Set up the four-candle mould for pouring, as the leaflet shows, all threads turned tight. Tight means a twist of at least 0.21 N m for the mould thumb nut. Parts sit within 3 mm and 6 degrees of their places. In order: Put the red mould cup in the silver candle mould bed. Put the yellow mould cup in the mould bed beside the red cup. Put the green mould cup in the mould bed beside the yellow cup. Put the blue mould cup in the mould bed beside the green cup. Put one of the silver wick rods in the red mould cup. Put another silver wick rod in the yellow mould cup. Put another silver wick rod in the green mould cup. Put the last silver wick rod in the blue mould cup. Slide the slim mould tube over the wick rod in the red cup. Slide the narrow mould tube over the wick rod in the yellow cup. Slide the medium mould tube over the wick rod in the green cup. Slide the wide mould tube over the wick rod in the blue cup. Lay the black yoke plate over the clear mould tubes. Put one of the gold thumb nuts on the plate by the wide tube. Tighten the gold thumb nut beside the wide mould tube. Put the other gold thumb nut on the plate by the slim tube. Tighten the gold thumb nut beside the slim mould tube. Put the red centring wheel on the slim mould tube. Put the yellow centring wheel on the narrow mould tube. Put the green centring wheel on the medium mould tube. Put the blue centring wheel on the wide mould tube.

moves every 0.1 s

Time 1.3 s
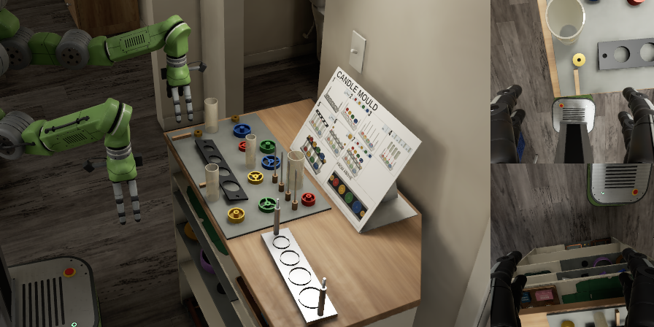C539 R424775554500600500472500596126t518426647i518574647m482574647r482426647e353738573 L449775667500600500528500404126t518574647i518426647m482426647r482574647e373728669

R499499500 L499499501
R499499495t500506500i500494500m500494500r500506500 L497498508500499500500
R500498488t500512500i500489500m500489500r500511500 L494495520500498500500
R501497480t500511500i500489500m500489500r500511500e509501494 L490493532500496500500
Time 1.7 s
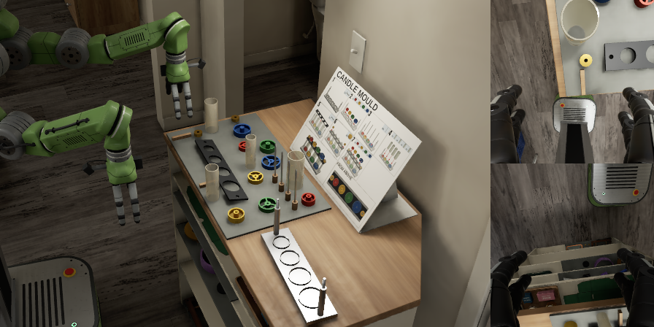C539 R424775550500600500472500596113t518436647i518565647m482565647r482435647e354738572 L447774672500600500530500405126t518574647i518426647m482426647r482574647e372728671

R502495474t500509499i500490499m500490499r500510499 L487492541500495500500
R501496471t500506500i500489500m500489500r500511500 L485493544500494500500
R500495470t500505500i500489500m500489500r500511500 L483493545500494500500
R499496470t500505500i500488500m500488500r500512500 L481494544500494500500
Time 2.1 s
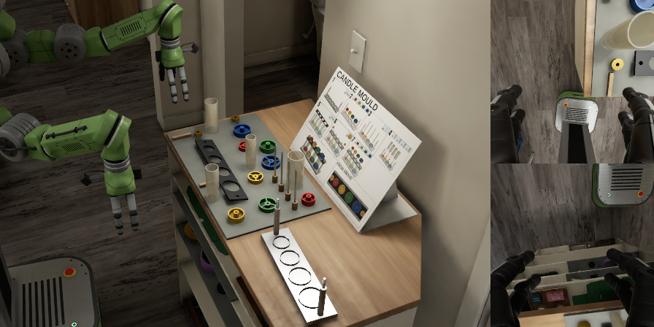C539 R425773538500600501472499596092t518444647i518551647m482551647r482449647e358737569 L441771690501600500538499407126t518574647i518426647m482426647r482574647e367728678

R498495470t500507500i500489500m500489500r500511500 L479495544500494501500
R496496470t500508500i500489500m500489500r500511500e508499489 L478496543500493501500
R495496470t500508500i500488500m500488500r500512500e508501488 L476496542501493501500
R495496470t500509500i500488500m500488500r500512500e505502493 L474497541501494500500e484494514
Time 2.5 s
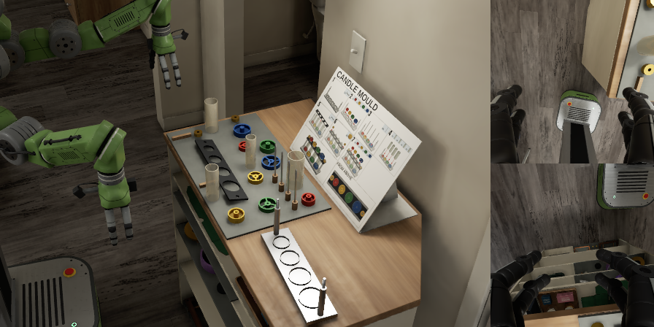C539 R424772525500600501472499596067t518454647i518537647m482537647r482463647e362736564 L432770708500600500547500411126t518574647i518426647m482426647r482574647e362728685

R494495471t500509500i500488500m500488500r500512500 L473497539500494500500
R492496470t500509500i500495500m500495500r500505500 L471498538500493501500
R491497471t500511500i500494500m500494500r500506500 L469498537500493501500
R490496471t500512500 L468498537501493500500
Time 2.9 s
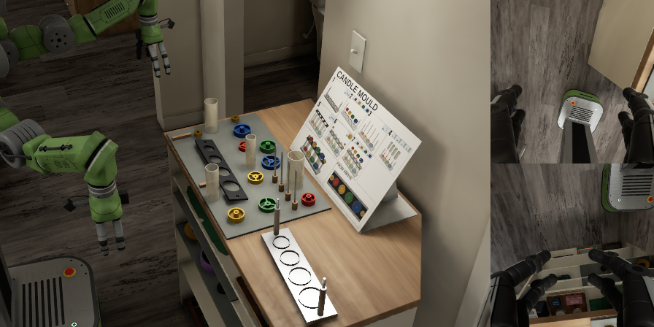C539 R421771513500600501472499596045t518467647i518528647m482528647r482472647e364734558 L420769724500600499555499416126t518574647i518426647m482426647r482574647e354726691

R489496472t500504499i500491498m500491498r500509498 L467499535501494500500
R488496472t500512496i500479493m500479493r500521493 L465499533500494501500
R488496472t500502500i500499500m500499500r500501500 L463499531500493501500
R487496472t500501501i500508502m500508502r500492502 L462500530500493501500
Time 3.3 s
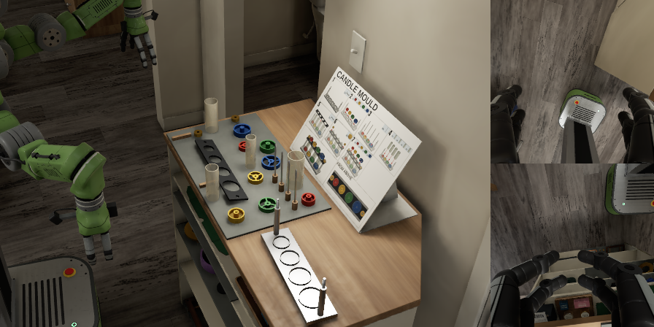C539 R416769501500600501472499596027t518475645i518518645m482518645r482482645e365732552 L405768738501600500563499422126t518574647i518426647m482426647r482574647e346727694

R486496472t500497502 L461500528500493501500
R485496473 L459500527500493501500e483505505
R484496474e498493488 L458499525501493500500e491506503
R483496475 L458499522500493500500e483507502
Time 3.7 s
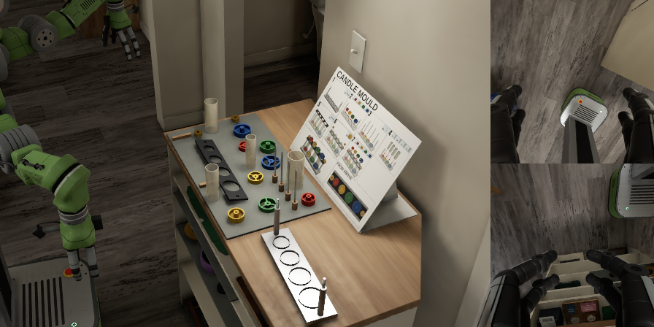C539 R410768489500600501472499596037t518473647i518526646m482526646r482474646e365730547 L389768749501600500570500429126t518574647i518426647m482426647r482574647e338729696

R483496475 L456499521500492501500e483505501
R482497475 L455501519500492501500e482504499
R481496475 L455500516500493501500e483503499
R482497478 L458500513500493501500e485503498
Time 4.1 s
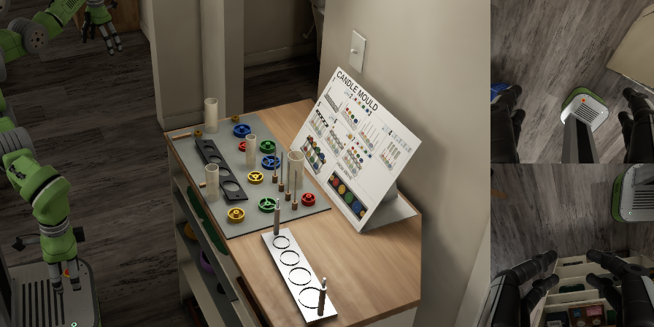C539 R403767478500600501472499596037t518473647i518527646m482527646r482473646e364727541 L370768756501600500578499437126t518574647i518426647m482426647r482574647e330731696

R484498482 L464500510500494501500e488504498
R489497488 L476499506500496501500
L489500503
R499499500
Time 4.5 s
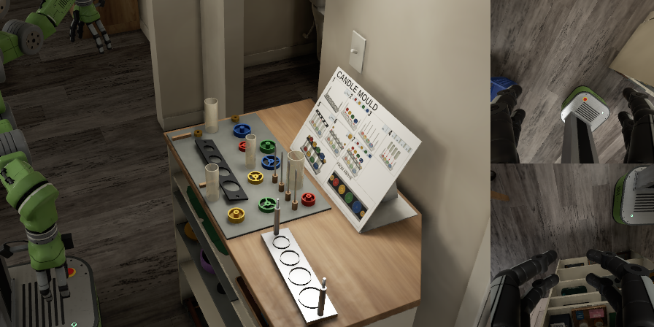C539 R399766474500600500472500596037t518473647i518527646m482527646r482473646e363726538 L362768758500600500581500441126t518574647i518426647m482426647r482574647e326732695

hold
hold
hold
hold
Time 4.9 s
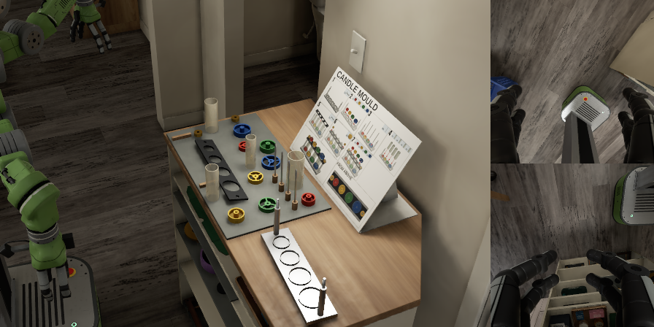C539 R400767474500600500472500596037t518473647i518527646m482527646r482473646e363726538 L362768758500600500581500441126t518574647i518426647m482426647r482574647e327732695

R498499500 L498499500
hold
hold
R498499501
B502498504
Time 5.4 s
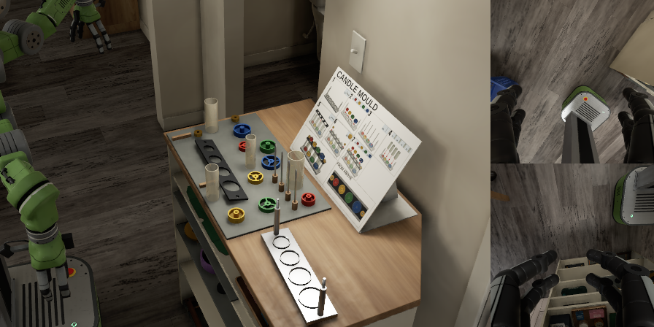C539 R399766474500600500472500596037t518473647i518527646m482527646r482473646e363726538 L362768758500600500581500441126t518574647i518426647m482426647r482574647e327731695

B506493513
B511486526
B517479539
B523473551
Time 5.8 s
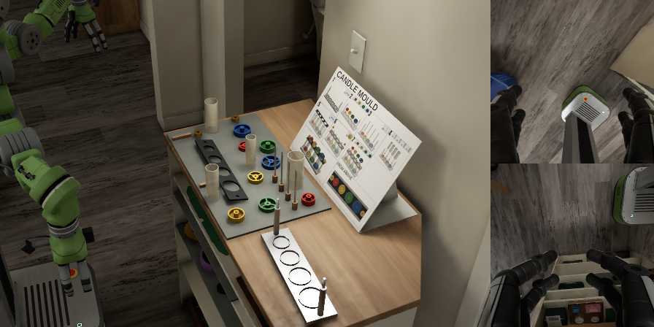C539 R413766478500600500466500594037t518473647i518527646m482527646r482473646e373726538 L356768758500600500585500447126t518574647i518426647m482426647r482574647e327731693

B528468561
B531464568
B534461574
B536460578
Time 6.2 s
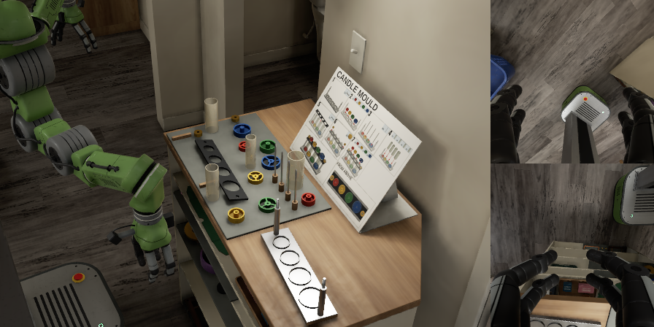C539 R456767490500600500448500586037t518473647i518527646m482527646r482473646e404726542 L346768755500600500593500464126t518574647i518426647m482426647r482574647e329731685

B537459579
B536460578
B534462574
B531465568
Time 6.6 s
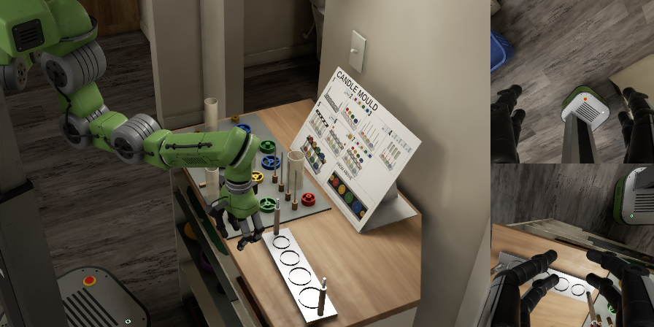C539 R501767516499600500430500572037t518473647i518527646m482527646r482473646e439726555 L334768749500600500599500486126t518574647i518426647m482426647r482574647e333731677

B527469559
B522474548
B516481536
B510487524
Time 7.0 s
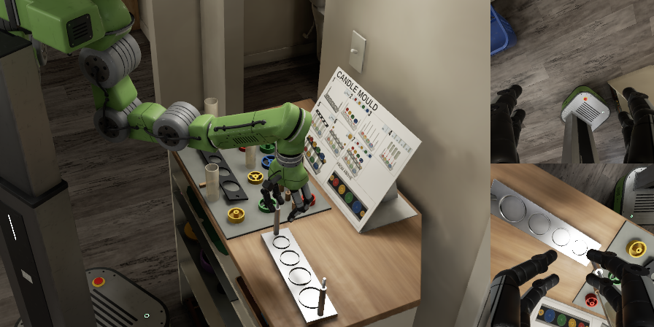C539 R527767538499600500421500561037t518473647i518527646m482527646r482473646e459726568 L328768744500600500600500501126t518574647i518426647m482426647r482574647e336731672

B505494511
hold
R498498499
hold
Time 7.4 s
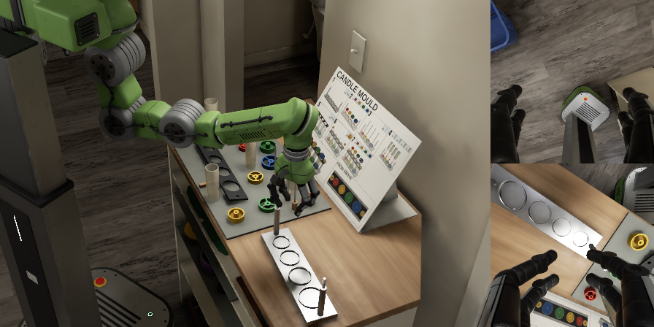C539 R529766541500600500419500559037t518473647i518527646m482527646r482473646e462726569 L326768743500600500600500503126t518574647i518426647m482426647r482574647e337731672

L500500500
hold
hold
hold
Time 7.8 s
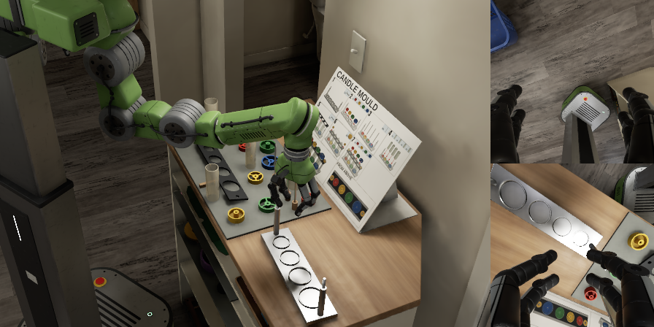C539 R530766541500600500419500559037t518473647i518527646m482527646r482473646e462726569 L327768743500600500600500503126t518574647i518426647m482426647r482574647e337731672

hold
R506501506500489500500t500498500i500502500m500502500r500498500
R514505514500477500500t500495500i500505500m500505500r500495500
R520509521500469500500
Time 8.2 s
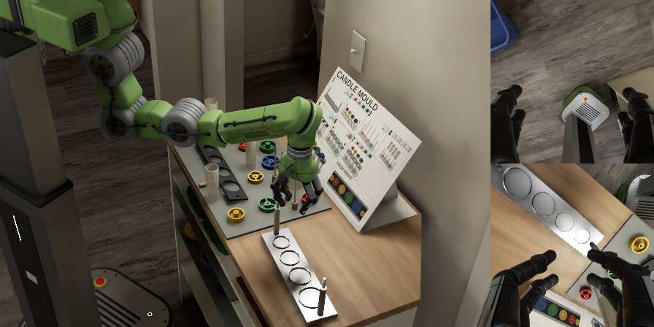C539 R533767544499600500411499546041t518471647i518528646m482528646r482472646e464726570 L326768743500600500600500503126t518574647i518426647m482426647r482574647e337731672

R521512524500464500500
R520514527501461500500
R517516530501460499500
R515518532500459499500
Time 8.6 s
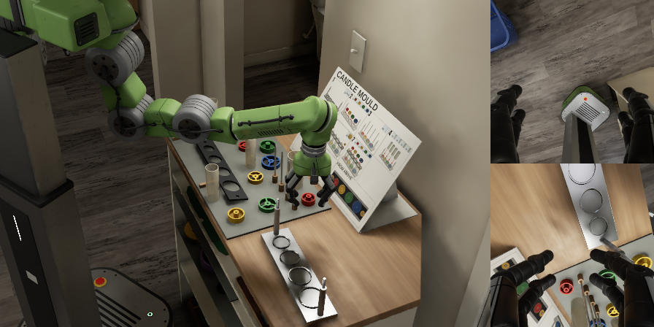C539 R542774555499600500400499492047t518468647i518531646m482531646r482469646e469726574 L327768743500600500600500503126t518574647i518426647m482426647r482574647e337731672

R513519533500458498500
R511519535501459499500
R510520535501460499500
R508519535501461499500
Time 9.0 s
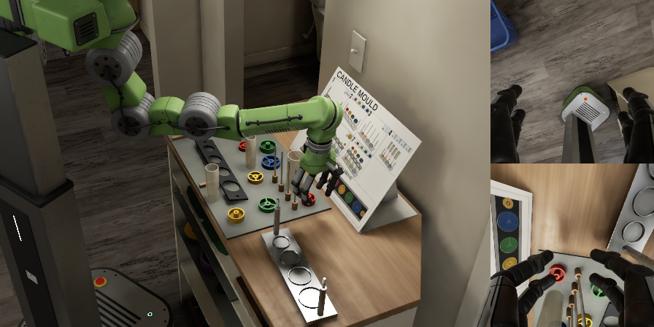C539 R547782570499600500422499437047t518468647i518531646m482531646r482469646e472728580 L326768743500600500600500503126t518574647i518426647m482426647r482574647e337731672

R506518534500463499500
R503516532500468499500
R501512527501475499500
R499507515501485499500
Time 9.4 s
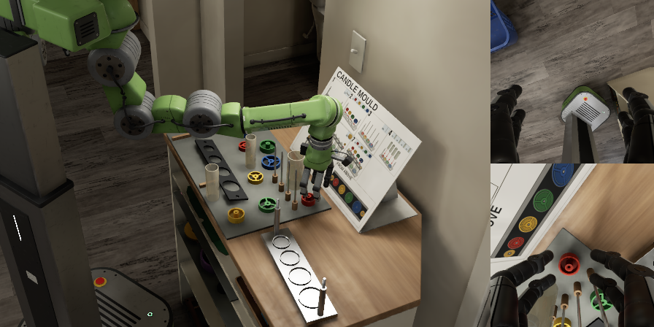C539 R549789583499600500459499409047t518468647i518531646m482531646r482469646e473730585 L326768743500600500600500503126t518574647i518426647m482426647r482574647e337731672

R499502505
hold
hold
R499510498
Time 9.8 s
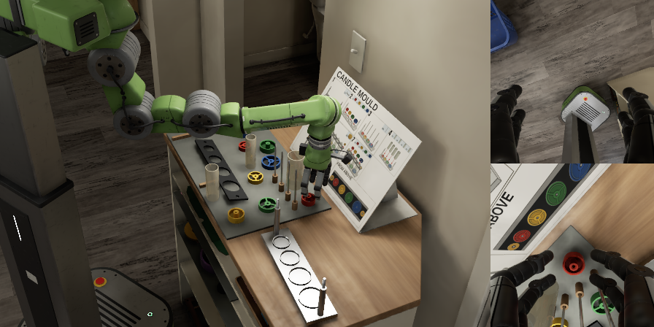C539 R549790585500600500464500407047t518468647i518531646m482531646r482469646e472730586 L326768743500600500600500503126t518574647i518426647m482426647r482574647e337731672

R499520497
R499523497500501500500
R499518498
R499510499
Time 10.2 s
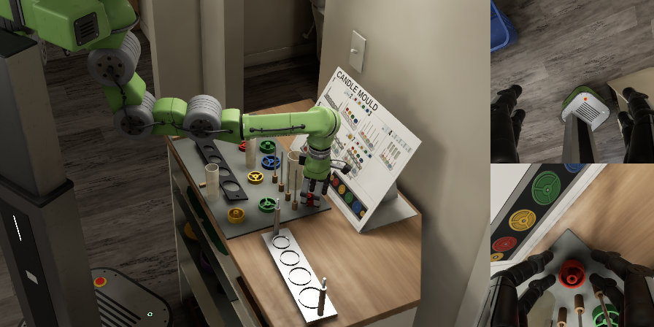C539 R549798584500600500463500407047t518468647i518531646m482531646r482469646e472734585 L326768743500600500600500503126t518574647i518426647m482426647r482574647e337731672

hold
hold
hold
Rt500503500i500497500m500497500r500503500
Rt500509500i500492500m500492500r500508500
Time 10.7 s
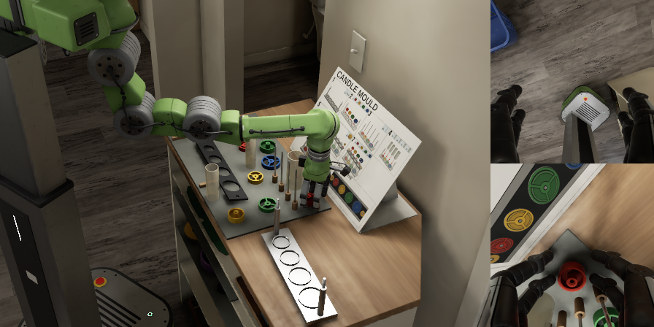C539 R549799584500600500463500407046t518469647i518531646m482531646r482469646e472734585 L326768743500600500600500503126t518574647i518426647m482426647r482574647e337731672

Rt500503500i500498500m500498500r500502500
Rt500505499i500493499m500493499r500507499
Rt500507498i500489497m500488497r500512497
Rt500510497i500485496m500484496r500516496
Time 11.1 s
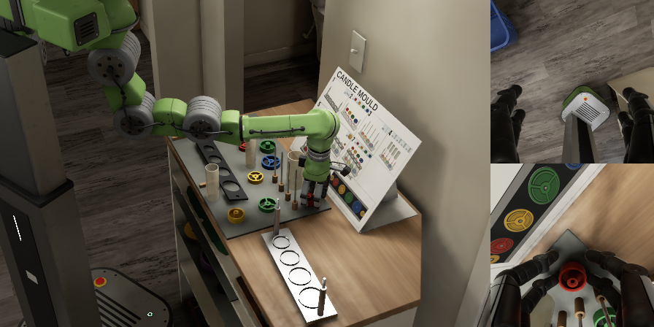C539 R549799584500600500463500407029t518477646i518522645m482526646r482474646e472734585 L326768743500600500600500503126t518574647i518426647m482426647r482574647e337731672

hold
hold
Ri500499500m500486496r500514496
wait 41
R499497500
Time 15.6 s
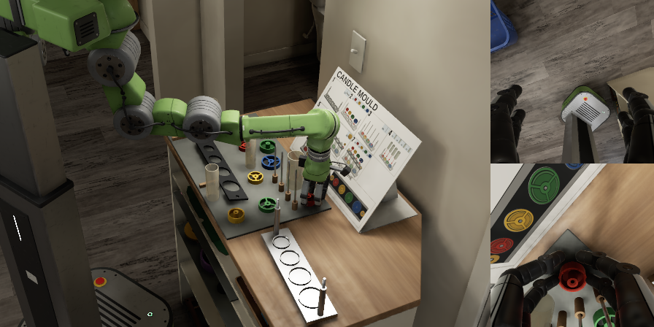C539 R549799584500600500463500407012t518484644i518512643m482525646r482475646e472734585 L326768743500600500600500503126t518574647i518426647m482426647r482574647e337731672

R499488499500502500500
R499478496500505500500
R498478481500507500500
R496484463500507500500
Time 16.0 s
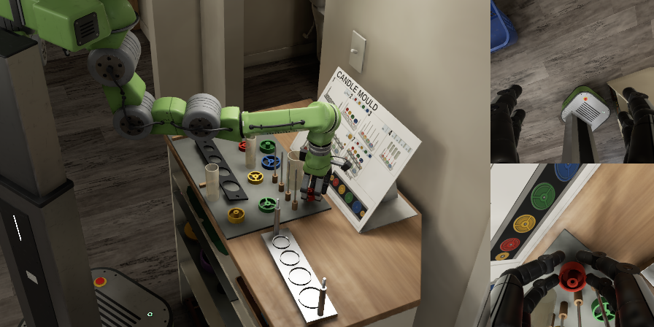C539 R549793581500600500457500409012t518484644i518512643m482525646r482475646e472732584 L326768743500600500600500503126t518574647i518426647m482426647r482574647e337731672

R492491449500508500500
R487496443500508500500e493497479
R482500441499508500500e490498479
R478502444499509500500
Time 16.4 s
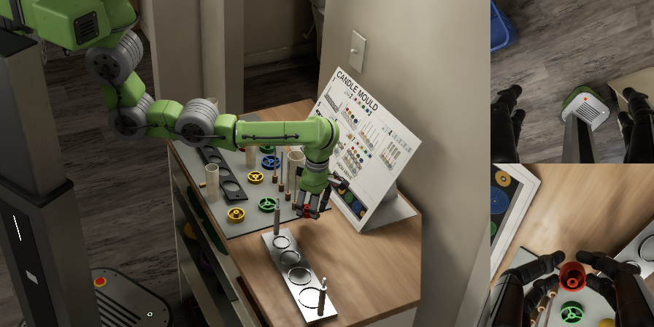C539 R545791558501600500447500415012t518484644i518512643m482525646r482475646e469731575 L326768743500600500600500503126t518574647i518426647m482426647r482574647e337731671

R473503452500509500500
R469503461500509500500
R467504475499508500500
R468504486499507501500
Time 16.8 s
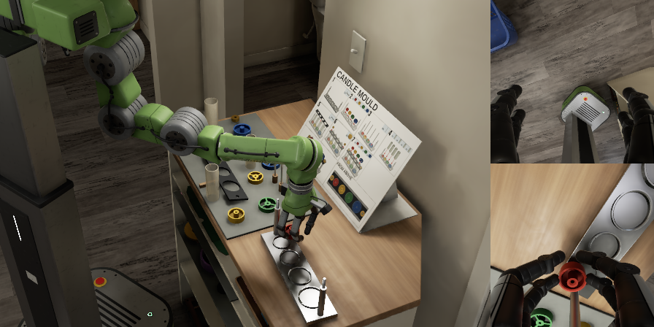C539 R533792542501600500437501422012t518484644i518512643m482525646r482475646e460733570 L326768743500600500600500503126t518574647i518426647m482426647r482574647e337731672

R479502495
R491500499
R499500500500500500500
hold
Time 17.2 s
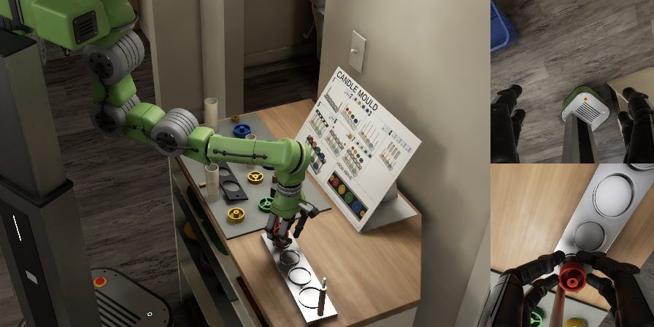C539 R527793541501600500434500425012t518484644i518512643m482525646r482475646e456735571 L326768743500600500600500503126t518574647i518426647m482426647r482574647e337731672

hold
hold
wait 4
R499499499
hold
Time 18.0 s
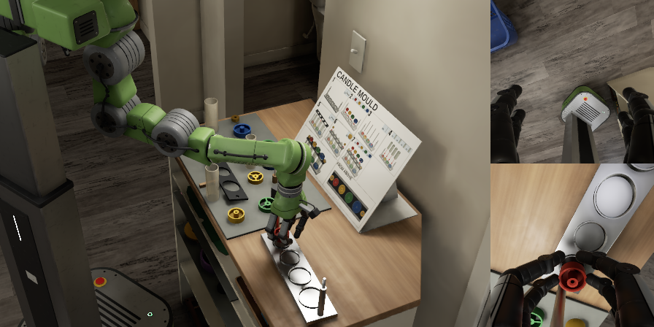C539 R527793540501600500434500425012t518484644i518512643m482525646r482475646e456735571 L326768743500600500600500503126t518574647i518426647m482426647r482574647e337731672

hold
hold
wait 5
R499505499
R500510499
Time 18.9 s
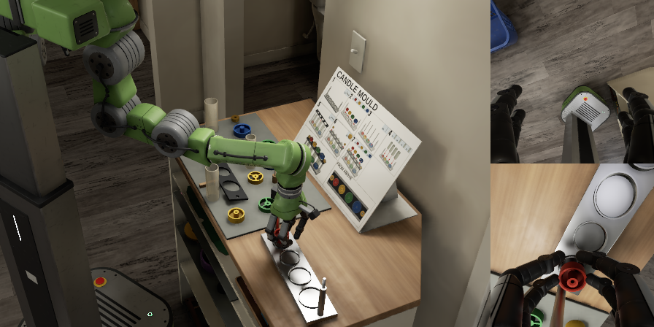C539 R527795540500600500434500425012t518484644i518512643m482525646r482475646e456735571 L326768743500600500600500503126t518574647i518426647m482426647r482574647e337731672

R500511499
R499509499
R499505500
hold
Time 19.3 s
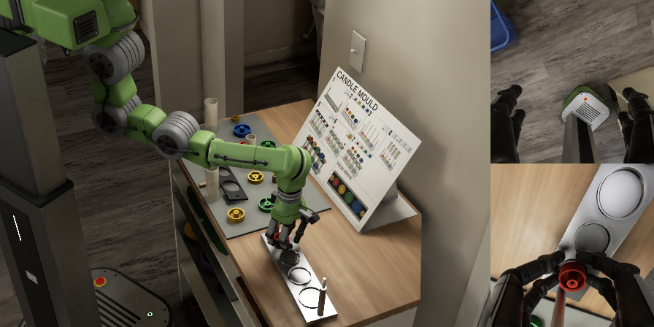C539 R527798541500600500434500425012t518484644i518512643m482525646r482474646e457737571 L326768743500600500600500503126t518574647i518426647m482426647r482574647e337731672

hold
hold
hold
hold
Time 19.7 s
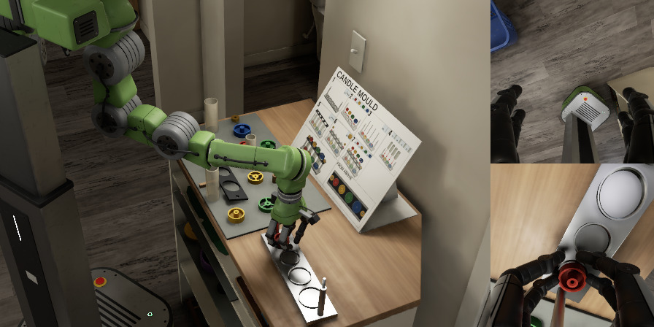C539 R528798540500600500434500425012t518484644i518512643m482525646r482474646e456737571 L326768743500600500600500503126t518574647i518426647m482426647r482574647e337731672

hold
hold
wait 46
Rt500497501i500503501m500489497r500511497
Rt500492502i500510503m500497499r500503499
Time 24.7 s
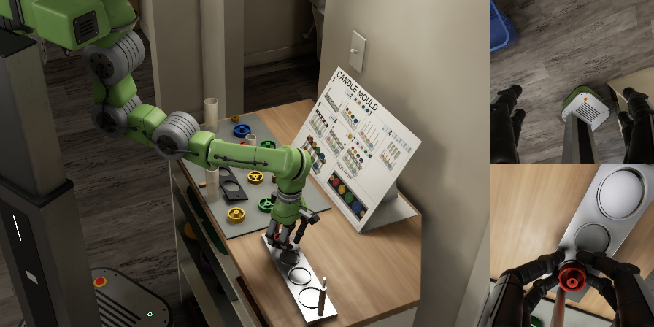C539 R528798540501600500434500425014t518483644i518513643m482525646r482474646e456737571 L326768743500600500600500503126t518574647i518426647m482426647r482574647e337731672

Rt500488502i500516503m500503500r500497500
Rt500489502i500514502m500505500r500496500
Ri500509501r500496500
R499499499
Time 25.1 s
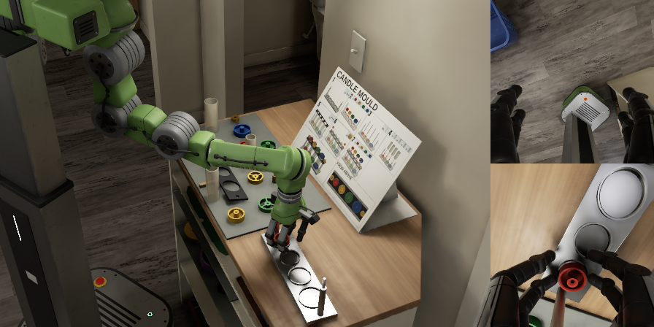C539 R528798540501600500434500425042t518470646i518528646m482530646r482471646e456737571 L326768743500600500600500503126t518574647i518426647m482426647r482574647e337731672

R497489502499504500500r500499500
R494477507499508500500
R488477522499511500500
R481484537500514500500e477507518
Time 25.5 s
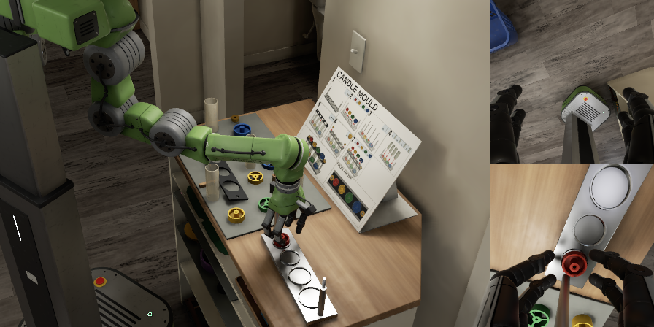C539 R525791544501600498427499431044t518470647i518530646m482530646r482470646e453735573 L326768743500600500600500503126t518574647i518426647m482426647r482574647e337731672

R471491545500516500500e468515521
R463494545501516500500e462519520
R455497539501516501500e457518518 Le500500501
R451499530502517501500e456515514
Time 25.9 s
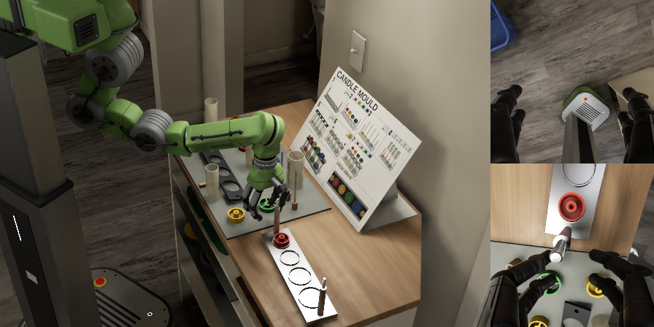C539 R511788562502600498414500450044t518470647i518530646m482531646r482470646e437743582 L326768743500600500600500503126t518574647i518426647m482426647r482574647e337732672

R451501521502516502500e457511512 Le500499500
R456503514502514502500
R472503508502509502500
R488502503
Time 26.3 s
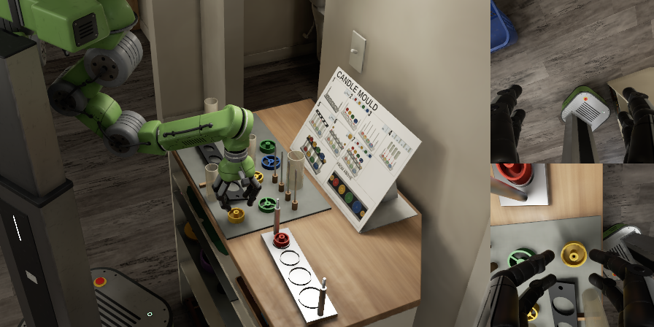C539 R494789569501600500405501468044t518470647i518530646m482531646r482470646e421746586 L326768743500600500600500503126t518574647i518426647m482426647r482574647e337732672

R498501500
R500501499500500501500
hold
hold
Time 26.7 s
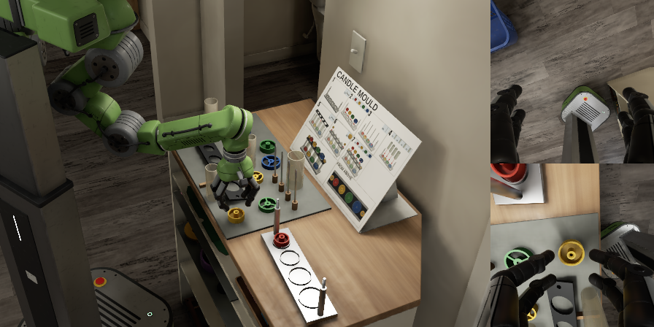C539 R493789569500600500405500468044t518470647i518530646m482531646r482470646e421746586 L326768743500600500600500503126t518574647i518426647m482426647r482574647e337732672

R500509498
R502521496
R502525497
R501522498
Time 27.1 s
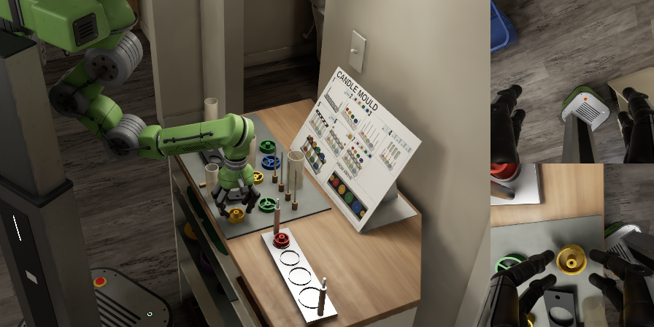C539 R494796569499600500405500468044t518470647i518530646m482531646r482470646e421750586 L326768743500600500600500503126t518574647i518426647m482426647r482574647e337732672

R500513498
R499505499
hold
hold
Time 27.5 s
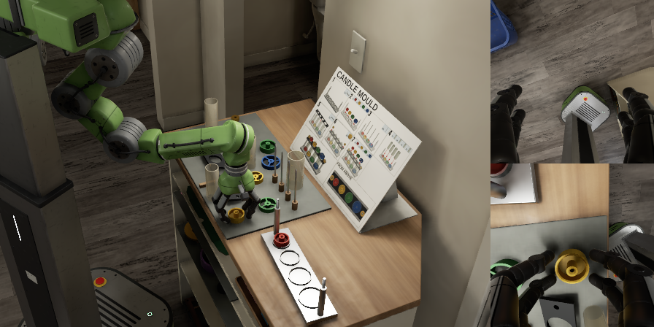C539 R494799569500600500405500468044t518470647i518530646m482531646r482470646e421751586 L326768743500600500600500503126t518574647i518426647m482426647r482574647e337732672

Rt500502500i500499500m500499500r500501500
R500500499t500507500i500493500m500493500r500507500
Rt500512500i500488500m500489500r500512500
Rt500511500i500489500m500489500r500512500
